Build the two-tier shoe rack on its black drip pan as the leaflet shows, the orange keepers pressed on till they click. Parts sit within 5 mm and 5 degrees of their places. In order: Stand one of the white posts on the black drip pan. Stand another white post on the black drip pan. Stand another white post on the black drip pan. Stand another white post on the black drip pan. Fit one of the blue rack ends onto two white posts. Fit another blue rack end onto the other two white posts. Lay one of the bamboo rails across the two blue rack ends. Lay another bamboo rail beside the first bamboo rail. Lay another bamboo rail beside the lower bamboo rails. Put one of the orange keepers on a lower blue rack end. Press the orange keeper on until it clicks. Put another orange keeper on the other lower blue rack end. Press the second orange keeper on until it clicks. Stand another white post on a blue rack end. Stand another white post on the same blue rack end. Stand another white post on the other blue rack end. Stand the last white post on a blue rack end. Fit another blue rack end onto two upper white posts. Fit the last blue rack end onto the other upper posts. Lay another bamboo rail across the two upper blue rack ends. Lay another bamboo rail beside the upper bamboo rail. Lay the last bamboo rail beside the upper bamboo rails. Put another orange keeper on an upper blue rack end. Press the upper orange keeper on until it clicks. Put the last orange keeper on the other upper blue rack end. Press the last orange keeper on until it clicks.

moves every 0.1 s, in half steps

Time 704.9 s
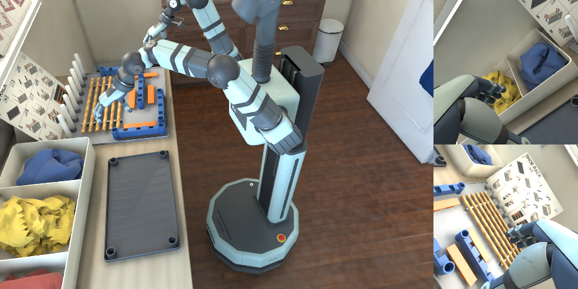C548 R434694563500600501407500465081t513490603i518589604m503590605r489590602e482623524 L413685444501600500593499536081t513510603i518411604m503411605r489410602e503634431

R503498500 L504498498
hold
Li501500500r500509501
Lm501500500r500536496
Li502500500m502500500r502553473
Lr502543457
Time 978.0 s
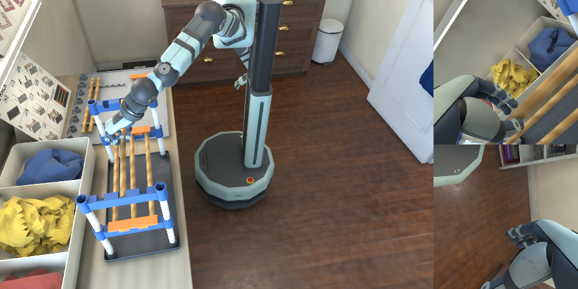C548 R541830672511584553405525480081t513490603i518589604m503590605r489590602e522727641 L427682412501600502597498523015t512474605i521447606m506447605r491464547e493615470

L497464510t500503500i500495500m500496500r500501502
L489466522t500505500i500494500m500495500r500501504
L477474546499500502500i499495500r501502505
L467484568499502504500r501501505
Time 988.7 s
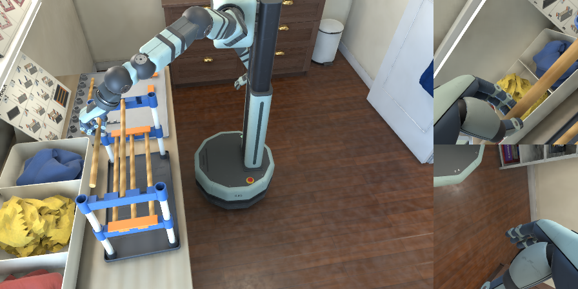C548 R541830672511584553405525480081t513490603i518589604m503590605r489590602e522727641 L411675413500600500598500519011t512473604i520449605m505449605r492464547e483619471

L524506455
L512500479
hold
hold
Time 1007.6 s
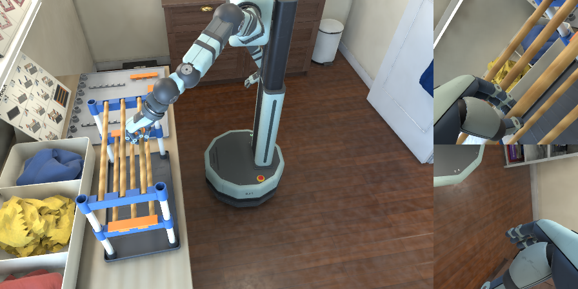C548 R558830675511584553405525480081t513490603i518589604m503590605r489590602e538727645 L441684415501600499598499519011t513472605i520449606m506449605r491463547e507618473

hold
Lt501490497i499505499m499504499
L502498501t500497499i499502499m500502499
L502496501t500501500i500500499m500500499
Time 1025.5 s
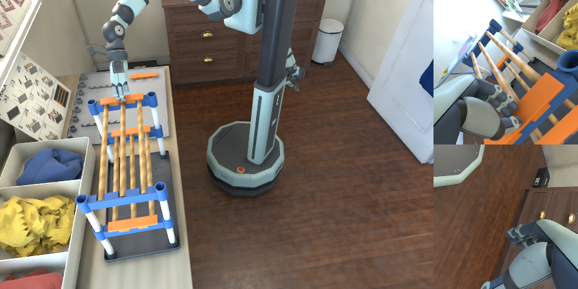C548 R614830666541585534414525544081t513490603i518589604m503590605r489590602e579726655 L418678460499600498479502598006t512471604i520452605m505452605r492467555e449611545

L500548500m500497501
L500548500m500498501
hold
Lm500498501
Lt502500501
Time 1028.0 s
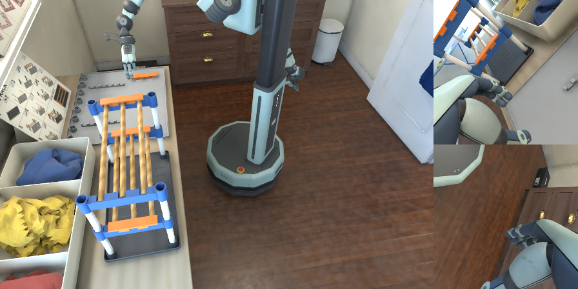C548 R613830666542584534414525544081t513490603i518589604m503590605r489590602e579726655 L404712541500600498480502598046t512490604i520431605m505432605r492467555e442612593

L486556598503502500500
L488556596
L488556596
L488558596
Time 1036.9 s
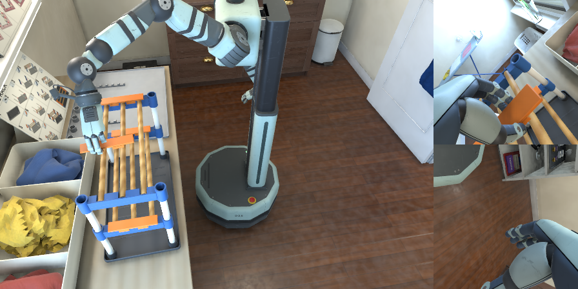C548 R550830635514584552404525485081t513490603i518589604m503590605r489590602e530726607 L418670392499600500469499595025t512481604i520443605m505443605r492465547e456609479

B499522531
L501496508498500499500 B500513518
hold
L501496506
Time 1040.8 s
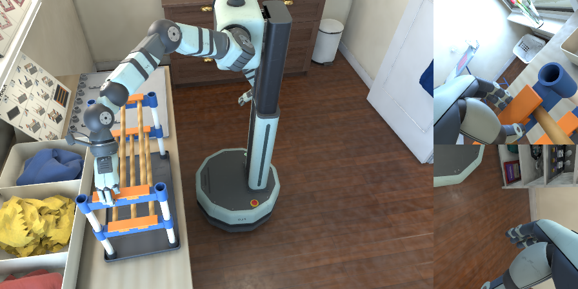C548 R546830631511584553405525480081t513490603i518589604m503590605r489590602e526726601 L430681363501600498481502598025t511480604i520443605m505442605r492464547e462619451

L503494503t501500500i500501500m500501500r500501501
Lt500501500i500499500m499500500
L503492503m500499500
L502490504t500500499i500499500
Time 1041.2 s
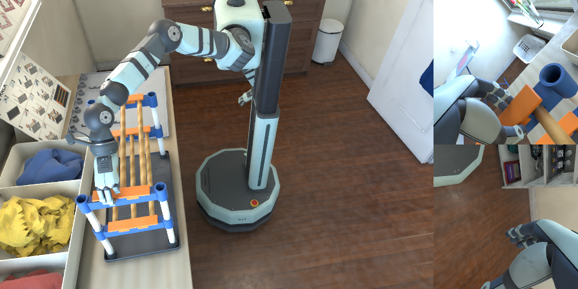C548 R546830631511584553405525480081t513490603i518589604m503590605r489590602e526726601 L430681363501600498481502598029t512483604i520441605m505441606r492465547e462619451

L500486503i500499500m500499500
L503478503t500505500i500495500m500495499
L506474502t501507501i500493500m500493500r500501504
L516478508t501505501i500495500m500495500
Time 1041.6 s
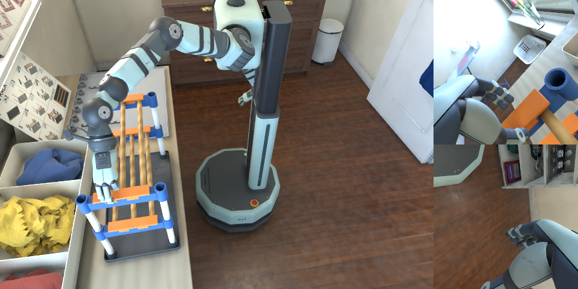C548 R546830631511584553405525480081t513490603i518589604m503590605r489590602e526726601 L430676363500600498481502598040t512488604i520435605m505435605r492465550e463617452

L529488511501500498500t501501500r500501505
L534496512t500499500r500501504
L529502511503500500500r500500503
L519502508r500500502
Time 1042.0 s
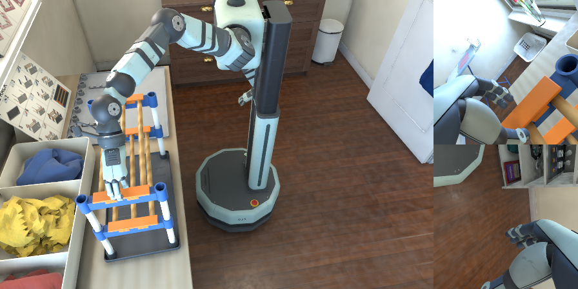C548 R546830631511584553405525480081t513490603i518589604m503590605r489590602e526726601 L435676365501600500481501598041t513488604i520434605m505434605r492466554e465613454

hold
Lr500500501
hold
Lt500498500i500502500m500502500
Lt500495500i500506500m500505500
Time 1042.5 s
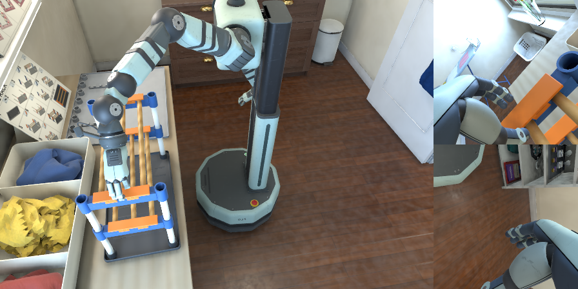C548 R546830631511584553405525480081t513490603i518589604m503590605r489590602e526726601 L436676365501600500481500598039t513487605i520435605m505435605r492466555e465612454

L503498503t500491500i500509500m500509500
L503500503t500489500i500510500m500510500
Lt500489500i500511500m500511500
L502500501t500490500i500506500m500506500
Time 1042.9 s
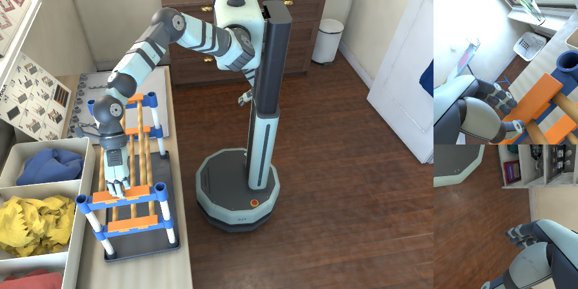C548 R546830631511584553405525480081t513490603i518589604m503590605r489590602e526726601 L436677365501600500481500598018t513476605i520446606m505446606r492466555e465613454

L502500501t500497500i500505500m500505500
Lt500498500i500501500m500501500
L503500503t500495498i499505498m500504498r500500499
Lt500499500i500501500m500502500r500501500
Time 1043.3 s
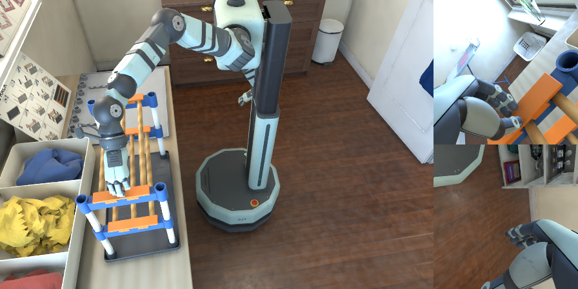C548 R546830631511584553405525480081t513490603i518589604m503590605r489590602e526726601 L436677365501600500481500598005t513470604i520452605m505451605r492466555e465613454

Lt500496499i500502499m500502499r500500499
L503500503t501490497i499505499m500504498r500500498
Lt500501500i500499500m500499500r500500501
L503504503r500500501
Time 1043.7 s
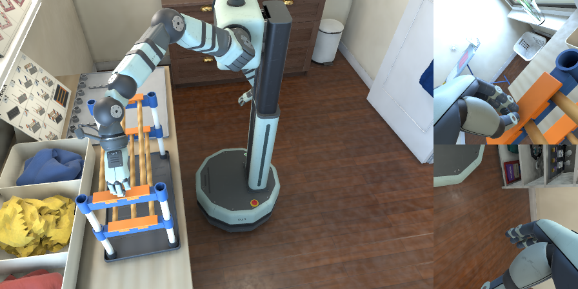C548 R546830631511584553405525480081t513490603i518589604m503590605r489590602e526726601 L436678365501600500481500598001t513466603i519454605m505453604r492467555e465613454

L502508501
L502512501t500502501
L502516504
L502522504503500500500t501495498i500502499m500502499r500500499
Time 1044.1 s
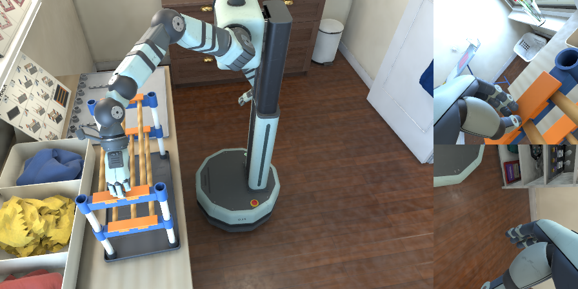C548 R546830631511584553405525480081t513490603i518589604m503590605r489590602e526726601 L436679365500600499481501598005t513469604i520452605m505451605r492466555e465613454

L503530503t501489496i499505498m500505498r500500497
L503536500t501487495i499506498m500506497
L501540498t502486494i499507498m500506497r500500498
Lt502488495r500500498
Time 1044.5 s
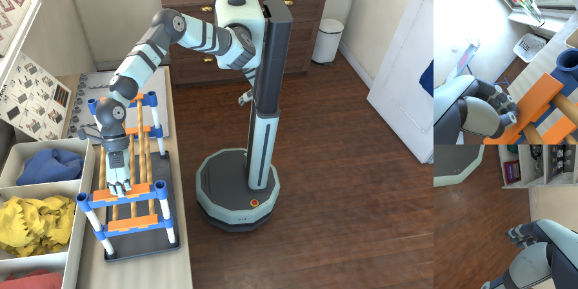C548 R546830632511584552405525480081t513490603i518589604m503590605r489590602e526726601 L436679365500600498481501598000t513462601i519457603m505456602r492466552e465614453

Lt501490496m500503499r500500498
Lt501491497i499502500r500500498
Lt501493498m500502500r500500498
L503530500t501495499i500501501m500501500
L503496500503500497500t500507503i501490504m500490503r500499500
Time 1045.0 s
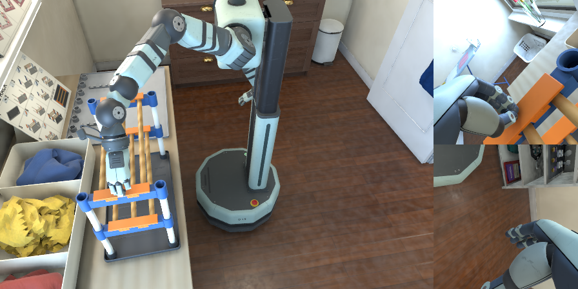C548 R546830632511584552405525480081t513490603i518589604m503590605r489590602e526726601 L436679365500600499481501598000t513462602i519457603m505456603r492466549e465614453

L506460499500500500500t500531505i503471505m501474505r500500504
L516438493t500545502i502460502m501458502r500501505
L537434489t500539498i499466497m500465499r500500505
L564446483
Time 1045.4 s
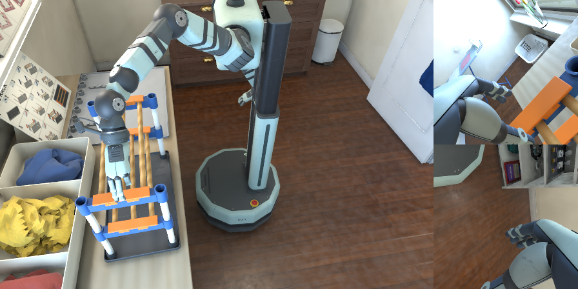C548 R546830631511584553405525480081t513490603i518589604m503590605r489590602e526727601 L439670363500600499481501598071t512502606i521418607m506418607r492467554e468609455

L581458474
L589466465
L592468462
L592466462498500499500e538484482
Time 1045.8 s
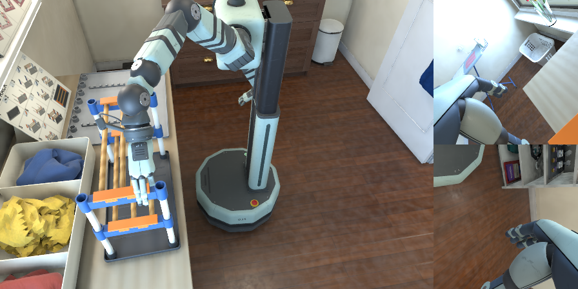C548 R546830631511584553405525480081t513490603i518589604m503590605r489590602e526726601 L454663358500600499481501598081t512510603i519413605m506411605r492466555e477604452

L591464466e537488481
L585466469
L580470473
L562476479
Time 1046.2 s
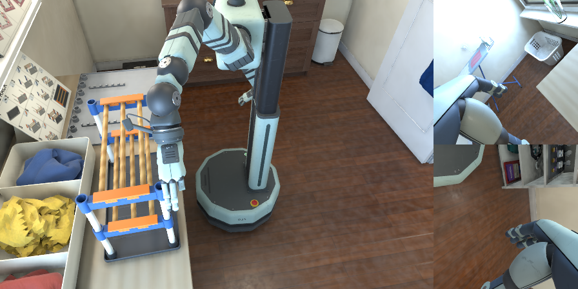C548 R546830631511584553405525480081t513490603i518589604m503590605r489590602e526726601 L474656350500600498481502598081t512510603i519413605m506411605r492466555e485602447

L544482485
L521490494
hold
hold
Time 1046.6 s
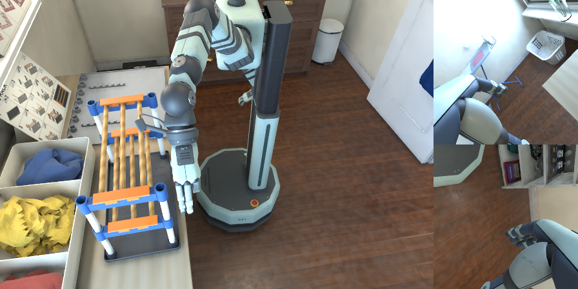C548 R546830631511584553405525480081t513490603i518589604m503590605r489590602e526726601 L480654347500600499481501598081t512510603i519413605m506411605r492466555e488601446

L500498503
hold
hold
L502500501
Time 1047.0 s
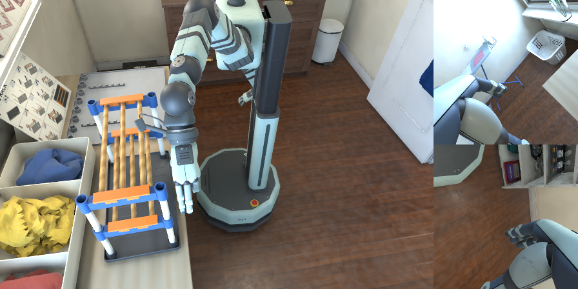C548 R546830631511584553405525480081t513490603i518589604m503590605r489590602e526726601 L480654347500600498481502598081t512510603i519413605m506411605r492466555e488601446

hold
hold
hold
hold
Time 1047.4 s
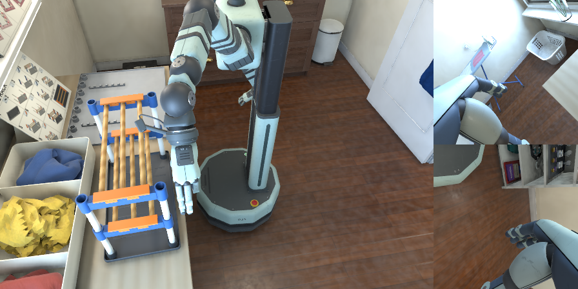C548 R546830631511584553405525480081t513490603i518589604m503590605r489590602e526726601 L480654347500600498481502598081t512510603i519412605m506411605r492466555e488601446

L500498503
hold
hold
hold
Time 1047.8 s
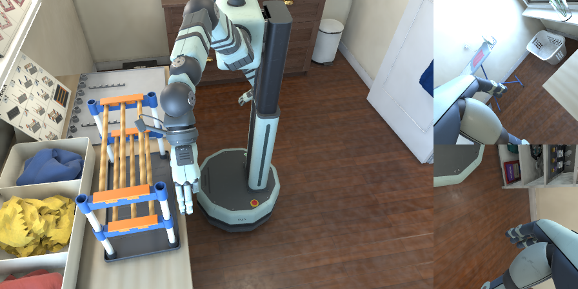C548 R546830631511584553405525480081t513490603i518589604m503590605r489590602e526726601 L480654347500600498481502598081t512510603i519412605m506411605r492466555e488601446

hold
hold
hold
hold
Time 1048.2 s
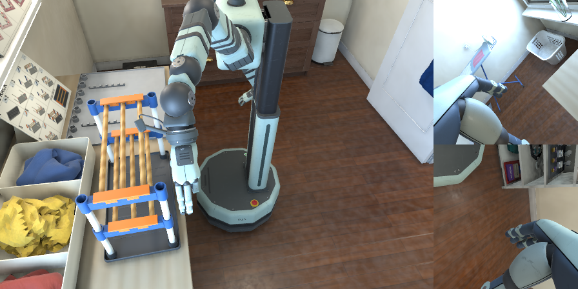C548 R546830631511584553405525480081t513490603i518589604m503590605r489590602e526726601 L480654347500600498481502598081t512510603i519412605m506411605r492466555e488601446

hold
hold
hold
hold
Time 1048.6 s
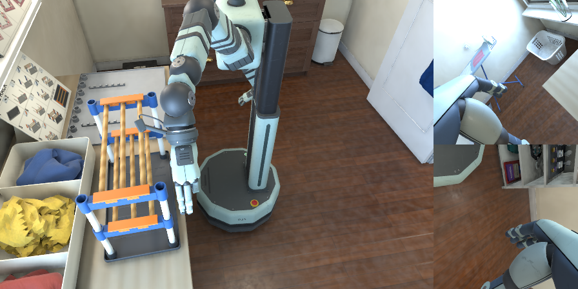C548 R546830631511584553405525480081t513490603i518589604m503590605r489590602e526726601 L480654347500600498481502598081t512510603i519412605m506411605r492466555e488601446

hold
hold
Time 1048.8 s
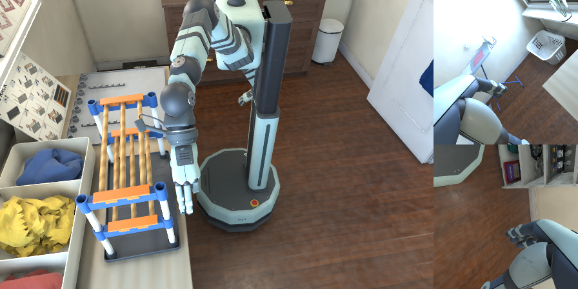C548 R546830631511584553405525480081t513490603i518589604m503590605r489590602e526726601 L480654347500600498481502598081t512510603i519412605m506411605r492466555e488601446

hold
hold
hold
hold
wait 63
done
